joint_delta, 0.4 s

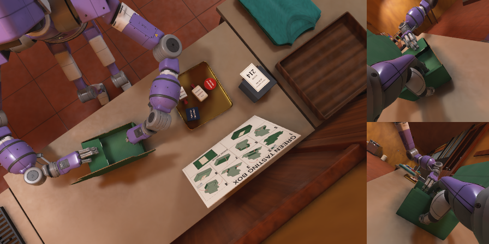R joints 67 40 -39 78 125 -69 -87, 512 -104 58, 4 61 -79, 1 79 61, 58, tips 15 10 124, 24 84 125, 7 84 125, -10 41 64. L joints 82 40 -52 87 93 -74 -60, 522 113 49, 3 -7 -100, 3 100 -6, 26, tips 15 -26 124, 24 -67 125, 6 -67 125, -10 -40 66. Torso joints 334. Base. Camera 711 245 1179, -14 6 -99, 42 91 0

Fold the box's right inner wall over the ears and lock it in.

R501494493485495496499491t500508500i500496500m499496500r500499502 L500489490480498492494499t500500500i500500500m500500500r499498506 T499 B500500500
